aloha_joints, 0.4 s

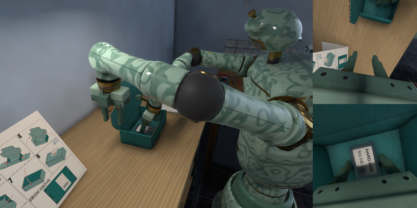R joints 113 0 -114 78 -119 77 62, 591 35 22, 35 -1 -94, -3 -100 0, 79. L joints 138 37 -120 75 -94 103 -93, 606 273 223, 7 -5 -100, -100 3 -7, 42. Torso joints 219. Base. Camera 310 728 576, 26 -83 -49, -95 -30 -1
[2.413, 0.643, -2.092, 1.305, -1.638, 1.802, -1.625, 0.38, 1.967, -0.002, -1.987, 1.363, -2.074, 1.347, 1.083, 0.72, 0.219, 0.000, 0.000, 0.000]

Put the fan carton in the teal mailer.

[2.413, 0.642, -2.092, 1.305, -1.638, 1.802, -1.625, 0.38, 2.127, 0.145, -1.920, 1.560, -1.997, 1.392, 0.924, 0.87, 0.219, 0.000, 0.000, 0.000]
